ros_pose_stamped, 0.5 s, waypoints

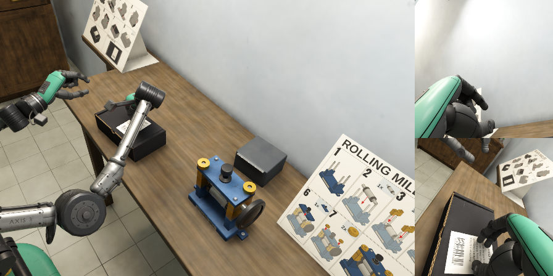R 632 -74 901, 2 10 -100, 30 95 10, 29, tips 15 26 124, 24 69 126, 6 70 126, -10 40 66, -21 39 60. L 556 77 989, 89 -1 -45, -44 -28 -86, 8, tips 15 -31 125, 15 -63 125, 7 -43 74, -10 -40 66, -21 -39 60. Base. Camera 236 -738 1559, 54 48 -69, 71 -70 7
right_pose: {position: {x: 0.6323, y: -0.0742, z: 0.9014}, orientation: {x: 0.153, y: 0.987, z: 0.049, w: 0.005}}
right_gripper: {position: 0.0288}
right_thumb: {thumb_x: 0.0151, thumb_y: 0.0256, thumb_z: 0.1242}
right_index: {index_x: 0.0239, index_y: 0.0694, index_z: 0.1259}
right_middle: {middle_x: 0.0061, middle_y: 0.0695, middle_z: 0.1255}
right_ring: {ring_x: -0.0095, ring_y: 0.0400, ring_z: 0.0659}
right_little: {little_x: -0.0215, little_y: 0.0393, little_z: 0.0597}
left_pose: {position: {x: 0.5564, y: 0.0768, z: 0.9889}, orientation: {x: -0.680, y: 0.514, z: -0.419, w: 0.312}}
left_gripper: {position: 0.0078}
left_thumb: {thumb_x: 0.0151, thumb_y: -0.0305, thumb_z: 0.1247}
left_index: {index_x: 0.0152, index_y: -0.0634, index_z: 0.1251}
left_middle: {middle_x: 0.0065, middle_y: -0.0434, middle_z: 0.0742}
left_ring: {ring_x: -0.0100, ring_y: -0.0403, ring_z: 0.0662}
left_little: {little_x: -0.0211, little_y: -0.0395, little_z: 0.0596}
base: {forward: 0.0000, left: 0.0000, turn_left: 0.000}

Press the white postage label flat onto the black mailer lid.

right_pose: {position: {x: 0.6026, y: -0.0738, z: 0.9069}, orientation: {x: 0.153, y: 0.987, z: 0.053, w: 0.003}}
right_thumb: {thumb_x: 0.0152, thumb_y: 0.0247, thumb_z: 0.1244}
right_index: {index_x: 0.0233, index_y: 0.0686, index_z: 0.1253}
right_middle: {middle_x: 0.0061, middle_y: 0.0685, middle_z: 0.1255}
right_ring: {ring_x: -0.0096, ring_y: 0.0401, ring_z: 0.0660}
right_little: {little_x: -0.0212, little_y: 0.0394, little_z: 0.0598}
left_pose: {position: {x: 0.5571, y: 0.0771, z: 0.9887}, orientation: {x: -0.681, y: 0.512, z: -0.421, w: 0.311}}
left_gripper: {position: 0.0080}
left_thumb: {thumb_x: 0.0153, thumb_y: -0.0305, thumb_z: 0.1247}
left_index: {index_x: 0.0147, index_y: -0.0638, index_z: 0.1260}
left_middle: {middle_x: 0.0057, middle_y: -0.0434, middle_z: 0.0738}
left_ring: {ring_x: -0.0100, ring_y: -0.0405, ring_z: 0.0662}
left_little: {little_x: -0.0215, little_y: -0.0393, little_z: 0.0590}
base: {forward: 0.0001, left: -0.0001, turn_left: 0.000}
